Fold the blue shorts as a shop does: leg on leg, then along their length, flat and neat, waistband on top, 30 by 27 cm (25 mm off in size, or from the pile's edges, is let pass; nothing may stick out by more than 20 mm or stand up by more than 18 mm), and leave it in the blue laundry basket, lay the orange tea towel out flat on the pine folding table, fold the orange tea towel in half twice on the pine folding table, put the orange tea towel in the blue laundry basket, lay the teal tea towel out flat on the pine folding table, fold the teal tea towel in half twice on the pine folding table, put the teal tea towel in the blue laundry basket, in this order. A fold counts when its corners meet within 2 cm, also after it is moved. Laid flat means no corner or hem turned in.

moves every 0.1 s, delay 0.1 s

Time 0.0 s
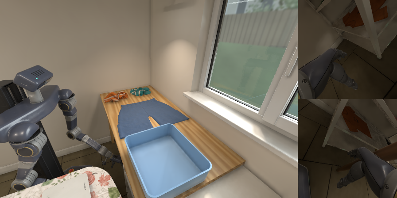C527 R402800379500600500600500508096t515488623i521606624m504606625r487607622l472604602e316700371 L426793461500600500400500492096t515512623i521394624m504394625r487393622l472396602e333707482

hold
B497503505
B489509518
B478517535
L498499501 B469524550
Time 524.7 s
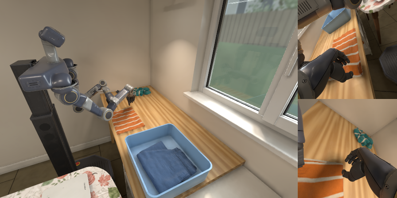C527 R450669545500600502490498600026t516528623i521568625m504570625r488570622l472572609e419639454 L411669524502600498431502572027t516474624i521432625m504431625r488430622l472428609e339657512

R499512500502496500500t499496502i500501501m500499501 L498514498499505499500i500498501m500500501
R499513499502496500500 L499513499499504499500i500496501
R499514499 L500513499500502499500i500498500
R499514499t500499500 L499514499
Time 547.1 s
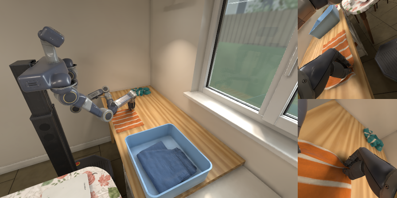C527 R452681541500600501475499597000t515532624i522547625m503546625r487547621l472549609e420639453 L411681517501600500443501583000t513464625i519449626m502451626r487453622l472451609e336657511

hold
L499505501
hold
hold
L499504501
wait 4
R500500497 L499500500
R501495495 L499496500
R502490494 L500491500
R502485493 L500486498
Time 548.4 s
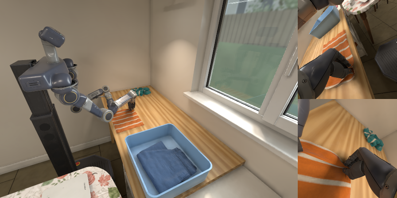C527 R453680540500600501475499597000t515533624i522547625m502546625r487547621l472549609e420640452 L412679518500600499443500582000t513464625i519449626m502451627r487453622l472451609e337657512

R502483491 L501484495
R504482490499500500500t503529488 L502483492501500500500
R505483489 L505483490
R506483488 L506484487
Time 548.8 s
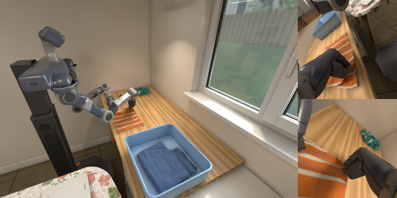C527 R454672536500600500475500597000t515534624i522548625m502546625r487547621l472549609e421640451 L413672515500600500443500582000t513464625i519449626m502451627r487453622l472451609e340657513

R506485487501500500500 L506486486
R506487486 L507487486500500501500
R507489484501500501500 L507489485501500501500
R508490484501500501500 L507490485
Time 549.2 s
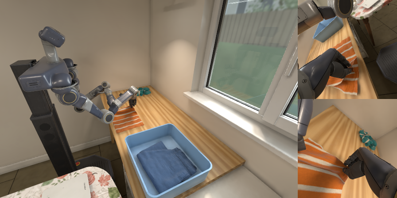C527 R457666530500600501475499597000t515534624i522548625m502546625r487547621l472549609e422640448 L416666509499600501443499582000t513464625i519449626m502451627r487453622l472451609e345657514

R507492485 L507492485501500500500
R506493485501500500500 L507493486501500501500
R505495486 L506495487
R505496489501500500500 L504496489
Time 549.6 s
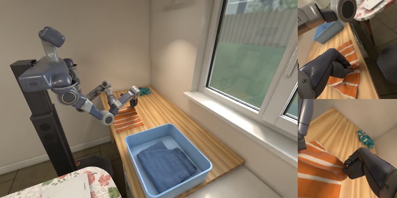C527 R460663523499600503475497597000t515534624i522548625m502546625r487547621l472549609e423642445 L419663503498600502443497582000t513464625i519449626m502451627r487453622l472451609e349657515

R502498494 L502498493
hold
R499500499
hold
hold
